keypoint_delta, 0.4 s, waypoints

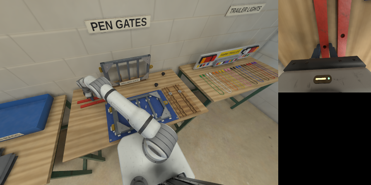R -470 771 550, 0 100 0, 32 0 -95, 28. Base. Camera 776, 0 78 63, 100 0 0

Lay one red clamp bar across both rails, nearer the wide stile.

R520440494508501473494500526 B500500500
